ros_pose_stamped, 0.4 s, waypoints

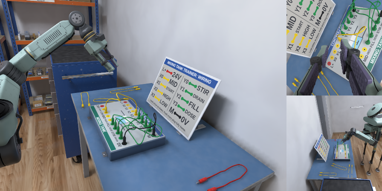R 736 169 307, 37 -53 -76, -92 -13 -37, 25. Base. Camera 219 -511 560, 67 61 -43, 69 -72 6
pose: {position: {x: 0.7357, y: 0.1690, z: 0.3072}, orientation: {x: 0.669, y: -0.659, z: 0.339, w: 0.060}}
gripper: {position: 0.0249}
base: {forward: 0.0000, left: 0.0000, turn_left: 0.000}

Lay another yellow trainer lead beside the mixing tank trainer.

pose: {position: {x: 0.7358, y: 0.1688, z: 0.3072}, orientation: {x: 0.669, y: -0.658, z: 0.341, w: 0.060}}
base: {forward: -0.0009, left: 0.0074, turn_left: 0.000}
